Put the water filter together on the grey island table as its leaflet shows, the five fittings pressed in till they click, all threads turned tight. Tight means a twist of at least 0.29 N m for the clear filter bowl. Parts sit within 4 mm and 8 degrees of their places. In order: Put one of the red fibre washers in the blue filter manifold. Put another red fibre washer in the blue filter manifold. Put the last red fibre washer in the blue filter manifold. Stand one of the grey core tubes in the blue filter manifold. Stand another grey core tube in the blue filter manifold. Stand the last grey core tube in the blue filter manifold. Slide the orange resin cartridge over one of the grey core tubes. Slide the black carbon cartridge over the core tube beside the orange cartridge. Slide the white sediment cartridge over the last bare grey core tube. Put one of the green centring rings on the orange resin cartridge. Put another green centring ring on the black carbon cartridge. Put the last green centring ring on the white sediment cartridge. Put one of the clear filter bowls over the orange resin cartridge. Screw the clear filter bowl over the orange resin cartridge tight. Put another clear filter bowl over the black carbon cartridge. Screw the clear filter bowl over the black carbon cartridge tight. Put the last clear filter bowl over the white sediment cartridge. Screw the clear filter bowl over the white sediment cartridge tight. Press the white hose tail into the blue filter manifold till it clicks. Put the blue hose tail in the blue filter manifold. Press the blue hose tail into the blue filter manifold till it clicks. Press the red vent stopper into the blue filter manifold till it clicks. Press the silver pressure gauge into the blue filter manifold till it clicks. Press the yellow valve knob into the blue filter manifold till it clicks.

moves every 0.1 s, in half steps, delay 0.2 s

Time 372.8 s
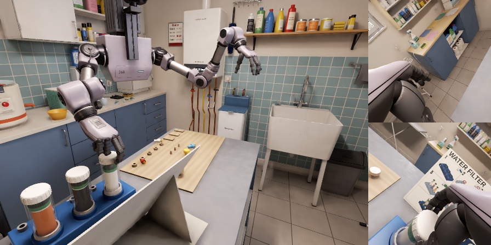C519 R439577388499600499595501469061t515509624i524585626m505585626r489540566l473538559e385559461 L583518516500600500437500578096t515512623i526395624m505394625r484394622l460398603e530535562

R497498501503408499500t500504500i500496500m500495500
R500498500503422499500t500505500m500494500
R499498502502444501500i500496500m500494500
R501496503500472500500t500499500i500495500m500494500
Ri500495500m500499500
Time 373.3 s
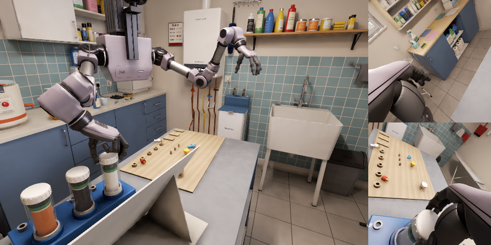C519 R439578388500600500586500552055t515511625i524582626m505581626r489540566l473538559e396535448 L583518516500600500437500578096t515512623i526395624m505394625r484394622l460398603e530535562

Ri500495500m500500499
Ri499494500
R500500500499502502500t500509499i500496499m500494498r500500499
R500500500499506502500t500518498i499493498m500490498r500500497l500500498
R499500497500522500500t501526496i499489498m500487497
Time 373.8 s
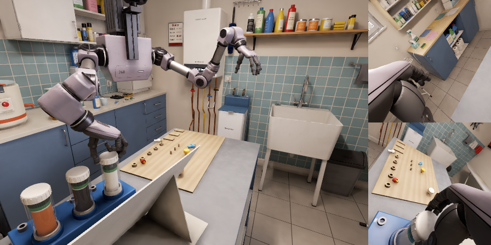C519 R439577388501600500578500562054t516509625i523577626m505578625r489540566l473538559e399528447 L583518516500600500438500578096t515512623i526395624m505394625r484394622l460398603e530535562

R500500496500546500500r500500497l500500497
R500500496500570500500i499488498m500487497r500500497
R502500496500590500500i499487498l500500498
R500500496500602500500r500500497l500500498
R499500497500604500500
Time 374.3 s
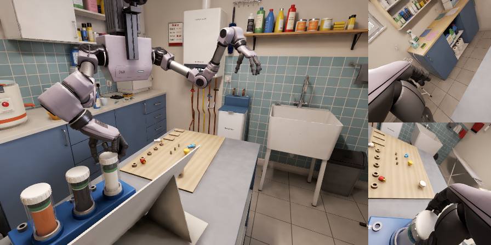C519 R439577388499600500594501535050t516512624i523576625m505577625r489540562l473538556e392542451 L583518516500600500438500578096t515512623i526395624m505394625r484394622l460398603e530535562

R499502497498604499500r500501497l500501498
R499502497497604501500
R499500497499604502500r500501498l500501498
R497502497500604500500
R497502497499604502500
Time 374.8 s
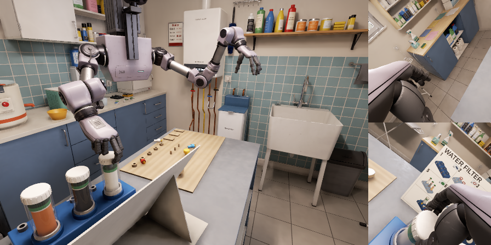C519 R439577388500600500584500446050t515512624i523576625m505577625r488541558l473538554e386562465 L583518516500600500437500578096t515512623i526395624m505394625r484394622l460398603e530535562

R496502498499604502500r500501499l500501498
R496502498499602502500
R496502498499604502500
R496502500501606503500
R496502500501606503500
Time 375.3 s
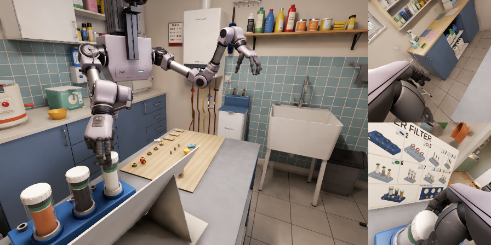C519 R439577387501600500506500400050t516512624i523576625m505576625r488542556l472540551e403564476 L583518516500600500437500578096t515512623i526395624m505394625r484394622l460398603e530535562

R497502501499604502500
R497502501499602502500
R497502501499596502500
R497502501500586500500
R497500503500562500500t501514499i500493499m500493499
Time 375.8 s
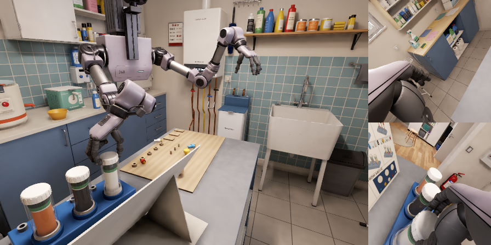C519 R438577387500600500422500438050t515512624i523576625m505576625r488542556l472540551e417550471 L583518516500600500438500578096t515512623i526395624m505394625r484394622l460398603e530535562

Rt501501500i500499500m500499500
Rt500499500i500501500m500501500
R500502500500496500500
R502502501500482500500t499500500i500501500m500501500
R502502501500456500500i500501500m500501500
